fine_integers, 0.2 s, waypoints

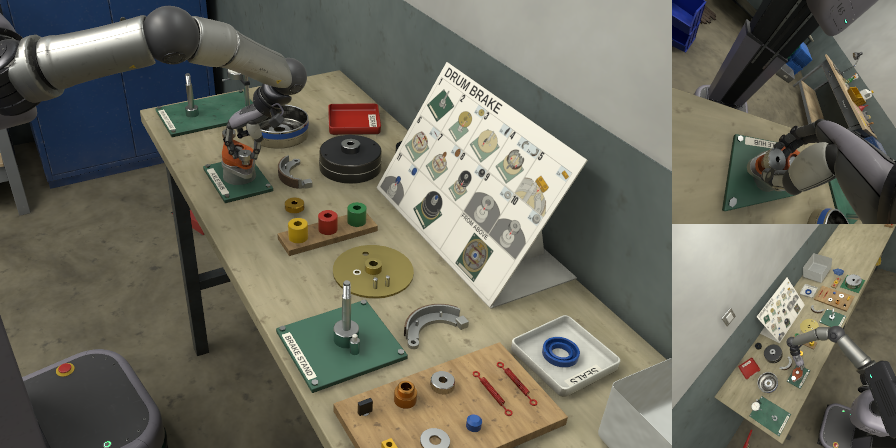R 473 -200 95, 0 0 -100, -67 75 0, 25, tips 14 20 105, 20 58 105, 5 57 105, -9 36 47. Base. Camera -157 -1414 898, 47 66 -59, 82 -58 0
47322,-20041,9493,-11200,29323,-6,2500,1389,1980,10471,2021,5794,10532,540,5687,10513,-904,3585,4722,0,0,0

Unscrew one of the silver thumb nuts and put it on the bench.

47216,-20134,9478,-3094,31248,4,3394,1389,1480,10471,2021,6294,10532,539,6287,10513,-904,3485,4922,-12,-10,1
